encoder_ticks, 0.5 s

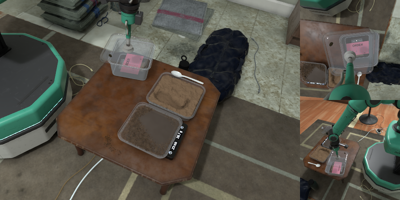R joints -32 45 27 71 0 39 21, 477 257 376, -1 -1 -100, -19 98 -1, 0. Torso joints 299. Camera 817 -417 986, -20 61 -77, 91 40 8
1689,2558,2351,2851,2046,2488,2281,0,299

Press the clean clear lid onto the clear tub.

1641,2634,2324,2776,2054,2508,2300,0,299
